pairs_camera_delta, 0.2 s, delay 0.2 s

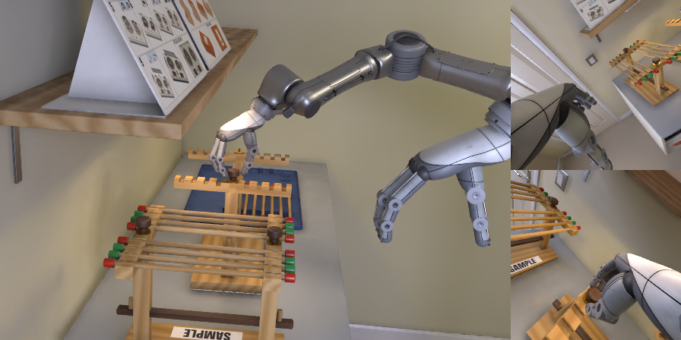R -50 2 1422, -6 94 32, -97 2 -23, 30, tips 15 27 134, 25 74 136, 6 74 135, -11 71 132. L 225 76 761, -6 95 31, 100 8 -4, 104, tips 9 10 133, 25 -112 135, 6 -113 135, -11 -113 131. Base. Camera 755, 6 -95 -31

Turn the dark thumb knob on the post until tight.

R: position x=-2 y=-1 z=-1 rotation rx=+1.6 ry=-33.3 rz=-10.7 grip=+1 thumb thumb_x=+0 thumb_y=-1 thumb_z=+0 index index_x=+0 index_y=+0 index_z=+0 middle middle_x=+0 middle_y=+0 middle_z=+0 ring ring_x=+0 ring_y=+4 ring_z=+0 | L: position x=+0 y=+0 z=+0 rotation rx=-0.1 ry=+0.0 rz=+0.0 | base forward=+0 left=+0 turn_left=+0.0
